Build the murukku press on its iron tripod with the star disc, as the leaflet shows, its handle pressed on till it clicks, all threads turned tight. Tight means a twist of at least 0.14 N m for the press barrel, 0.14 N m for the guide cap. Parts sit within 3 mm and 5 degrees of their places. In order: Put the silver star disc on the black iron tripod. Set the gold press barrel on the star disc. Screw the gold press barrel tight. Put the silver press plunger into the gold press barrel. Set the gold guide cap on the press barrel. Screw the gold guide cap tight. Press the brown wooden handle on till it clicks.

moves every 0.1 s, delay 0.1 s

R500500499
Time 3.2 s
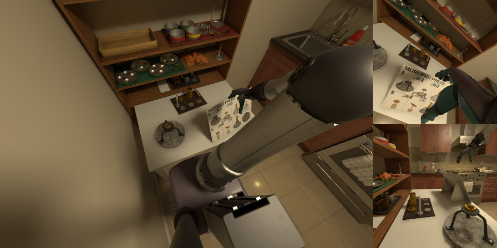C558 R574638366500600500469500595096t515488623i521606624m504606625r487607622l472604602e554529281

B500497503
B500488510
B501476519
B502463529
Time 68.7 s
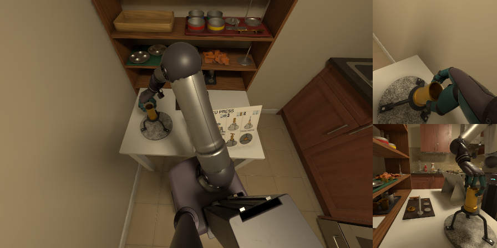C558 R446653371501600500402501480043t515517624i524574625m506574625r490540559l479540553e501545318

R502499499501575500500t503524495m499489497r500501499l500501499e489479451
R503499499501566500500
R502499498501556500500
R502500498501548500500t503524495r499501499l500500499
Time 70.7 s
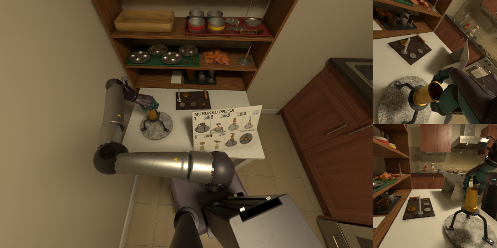C558 R447653371499600501598501518040t504519623i525574625m506574625r490542556l478542551e445598278

R501499499
Rt520524495
hold
Rt512515498i498493499m499492498
Rt501503500i500499500m500499500
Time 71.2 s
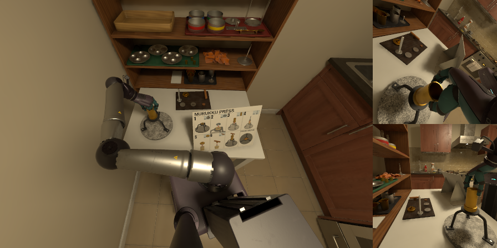C558 R447653371500600500599500511042t508518624i525575625m507575626r490542556l478542551e445598280

Rt499499500i500502500m500502500
Rt500497500i500504500m500504500
Rt502492500i500507500m500507500r500499501l500499501
Rt506490500i499509500m500508499r501497503
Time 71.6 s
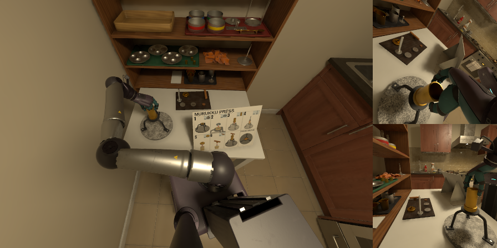C558 R447653371500600500599500510048t507516624i525578625m507579626r490542556l478542551e445598281

Rt506494500i499505500m500505499r500498506l500499504
Rt505498501l501499503
Rt503501500r500500503l501499506
Rt502501500r500500502
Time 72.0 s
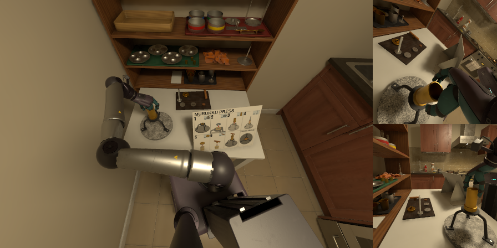C558 R447653371500600500600500510062t513508624i524584625m507585625r490540562l478540554e445598281

Rr500500502l501499504
Rr500500502l500500502
Rr500500502
Rr500500502l500500501
hold
R501493499500499500500t500505500i500490500m499491500
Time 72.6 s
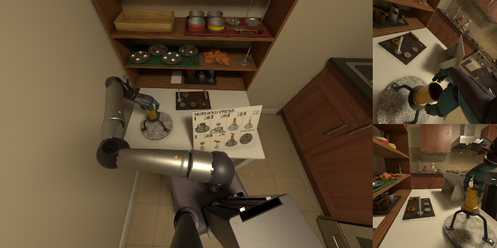C558 R447653371500600500600500510061t515509624i524584625m507585625r490540565l478539560e445598281

R501479500500497500500m499490500
R503465503500493500500t500505500i500495500m500495500e502487498
R509458511500487500500t500504500m500497500
R516460521500481500500t500504500m501500500
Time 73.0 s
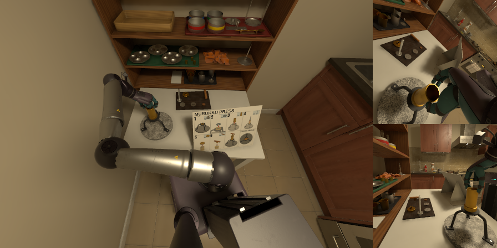C558 R447647371500600500599500514048t515514624i524576626m506577625r490540566l478539560e446596280

R524470532500477500500t500504500
R529481540500475500500t500502500i499498500m500499500
R532491544500474500500t501508499i499494499m499495499r500501499l501500498
R533498546501474500500t500503500i500498500m499499500r500501500l501500500
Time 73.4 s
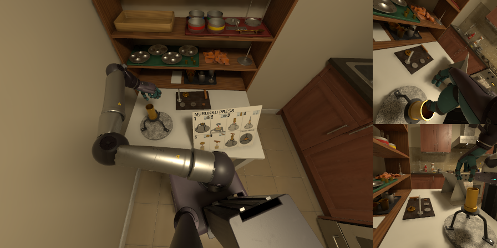C558 R453638381500600499593500537043t515518624i524576626m507576625r490540566l478539560e447590282

R533503547501473500500t501510498i500495499m500496499r500500498l500500498e506491519
R533507547501473500500t500497501i500501501m500501501r500500501l500500501
R533510547501473500500
R533512546501474500500i500503500
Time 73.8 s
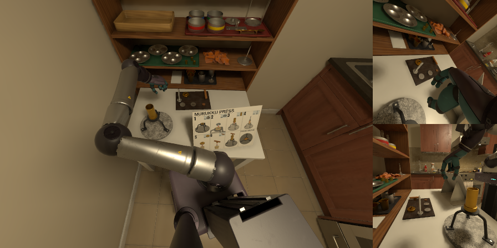C558 R463639396500600499579500562035t515523624i523573625m506573625r490540565l479539559e449586287

R533515546501474500500
R533517545501474501500
R532519545501473501500e521484539
R532521544501473501500
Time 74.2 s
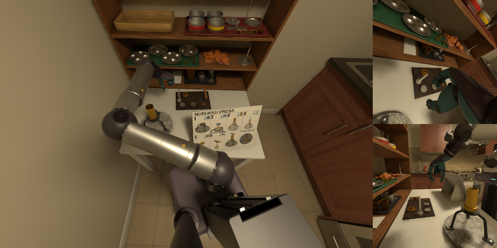C558 R473643410500600499558501581040t515519625i523575625m506574626r490540566l479539560e454581297

R531524543501473500500
R530527542501474500500
R529530540501474501500
R526533536501475501500
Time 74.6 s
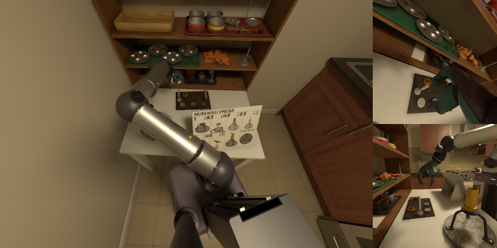C558 R482651424501600499533501595040t515519625i523575625m506574626r490540566l479539560e462576311

R520533528501477501500
R514529519501482501500
R508519510501488501500
R504510504
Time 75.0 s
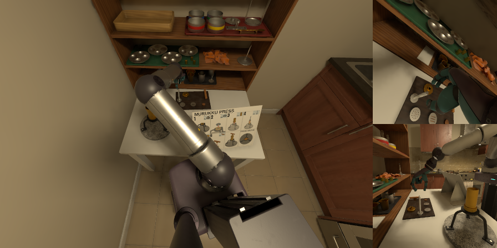C558 R488662432501600499508501600040t515519625i523575625m506574626r490540566l479539560e476572326

hold
hold
hold
hold
hold
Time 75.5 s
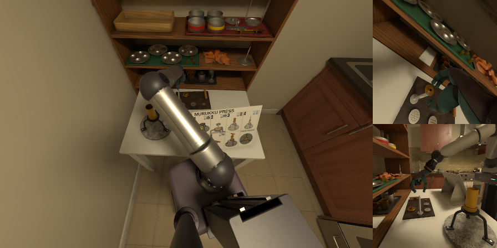C558 R488663433500600500506500600040t515519625i523575625m506574626r490540566l479539560e478571327

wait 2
R501508500t500507500i500496501m500495500
R501518500
R502526500i500495500m500494500
R502528499t500503499m500498499e498515509
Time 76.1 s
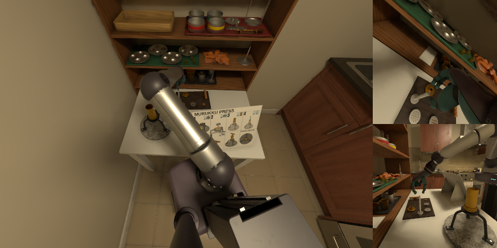C558 R488666433500600500506500600031t515525625i523571626m506570626r490540566l479539560e478572328

R502524499t500509498i500495499m500496499r500500498l500500498
R502518499t499500500i500498500m500499500r500499500l500500499
R502512499t500498500l501500500
Rr500500501l500500501
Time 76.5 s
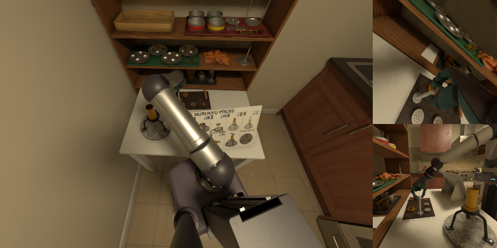C558 R488674433500600500506500600023t515529624i523567625m506567625r490540565l479539559e478576330

Rt500498500
hold
hold
Rt500504500i500495500m500495500
hold
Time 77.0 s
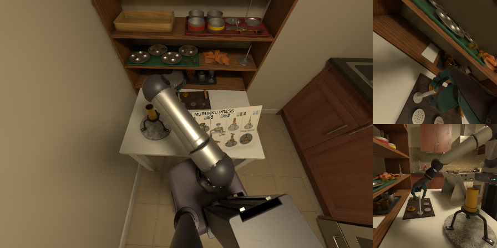C558 R488675433500600500506500600026t515526624i524567626m506567625r490540566l478539560e478577331

Ri500494500m500495500
Rt500503500i500494500m500495500
Rt500503500i500494500m500495500
Ri500494500m500495500
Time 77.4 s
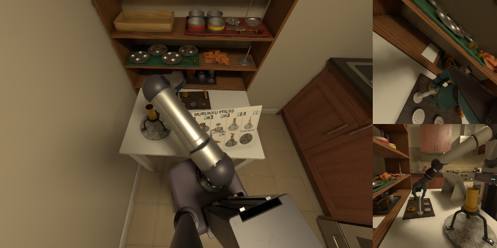C558 R488675433500600500506500600014t515531624i524560626m506560625r490540566l478539560e478577331

Rt500503501i500494500m500495500
Rt500504501i500494500m500495500
Rt500505500i500495499m500495500
Rt500503499i499497499m500499499
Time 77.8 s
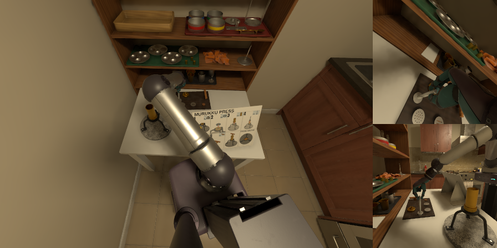C558 R488675433500600500506500600005t515534625i524554626m506554626r490540566l478539560e478577331

Rt500508497i499496498m500498498r500500499l501500499
Rt501512496i498494498m500496497r500500497l501500497
R501498499t501512496i498494497m500495497
R501495499t501512496i498493497m500494497r500500497l501500497
R501489499r500500497l501501497
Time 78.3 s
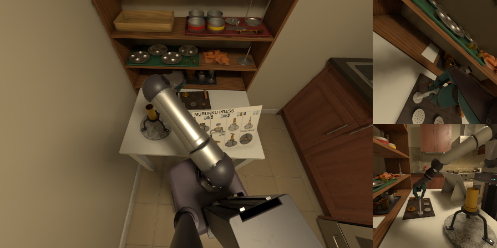C558 R488675433500600500506500600003t515535624i524553626m506554625r490540564l479539557e478577331

R499477497500498500500r500500497
R497464494500495500500r500500497l500500498
R490452484500490500500r500500497l500500498
R484444474500486500500
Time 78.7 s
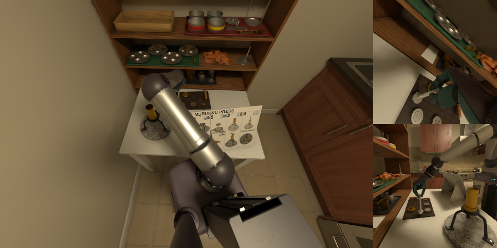C558 R488670432500600500504500600003t515536624i524553626m507554625r490540560l479540554e478574329

R478441464500483500500
R474440459500482500500t502512497r500501498l500501499e513450459
R472442456500482500500e513454456
R470444454500481500500e514458455
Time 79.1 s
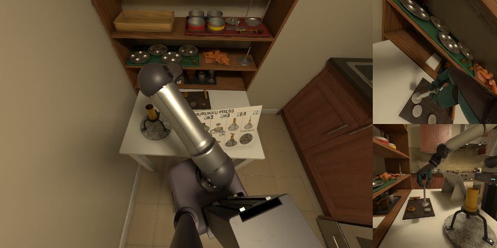C558 R482653423500600500489500599003t515535624i524553626m507554625r490540558l479540552e483558319

R470445453499481500500r499501499l500501499
R469446451499481500500
R469448450499482500500
R468449449499482500500t502512496r500502499
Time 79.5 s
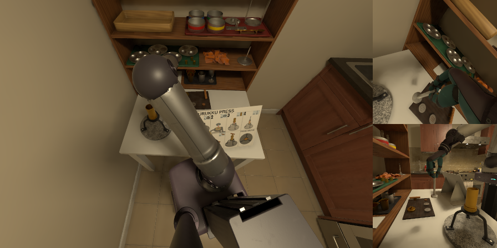C558 R471634407501600500466500594003t515536625i524553626m507554625r490541556l478542551e489542301

R467451448499481501500
R467453448500481501500
R466456446500481500500
R465461445500482500500e524483464
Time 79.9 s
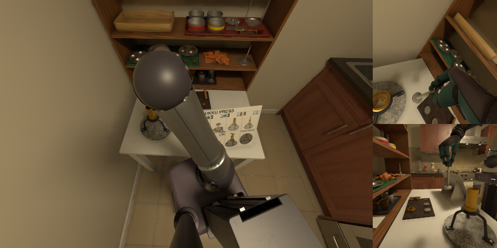C558 R460619392500600500448500586003t516536625i524553626m507554625r490543556l478542551e497534288

R465472446499483500500e521487469
R468485450499485500500e517491477
R477503462499487500500e510495488
R486516475499489500500
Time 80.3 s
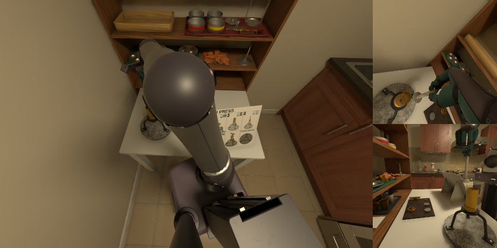C558 R450611378500600500435500576003t516536625i524553626m507554625r490543556l478542551e502531281

R494517487
hold
hold
R501500498
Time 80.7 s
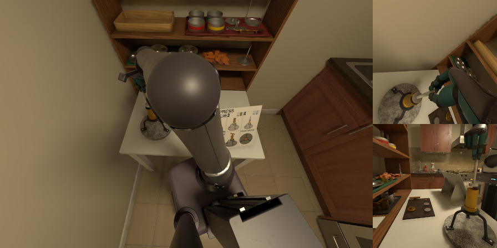C558 R446615371501600500429501570003t516536625i524553626m507554625r490543556l478542551e503531280

hold
hold
hold
hold
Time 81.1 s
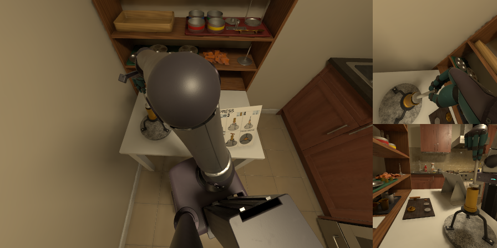C558 R446616371501600499428501570003t516536625i524553626m507554625r490543556l478542551e503531280

hold
R501502499
R501507499
R501510499
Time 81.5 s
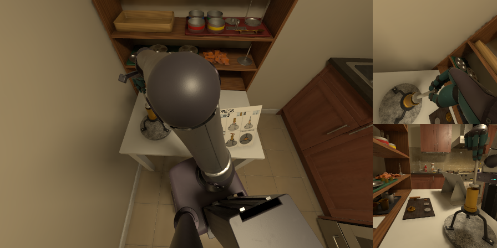C558 R446616371501600499428501570003t516536625i524553626m507554625r490543556l478542551e503531281

R502511499
R502508499
hold
hold
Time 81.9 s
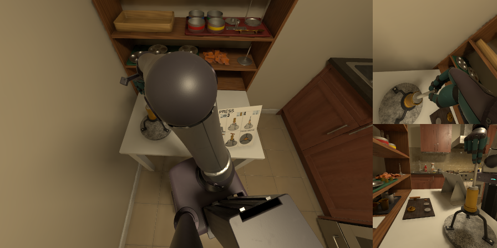C558 R446619371501600499428501570003t516536625i524553626m507554625r490543556l478542551e502531281

hold
Ri499494498
hold
R501500500
